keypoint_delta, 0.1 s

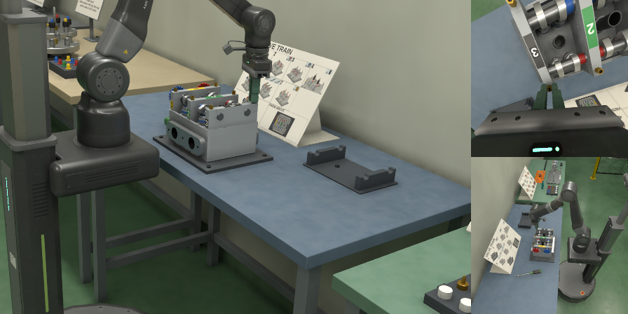R 81 509 1800, 0 100 0, -32 0 95, 9. Base. Camera 695, 2 36 93, 100 -5 0

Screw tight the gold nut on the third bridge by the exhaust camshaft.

R500501500496499504504499497 B500500500
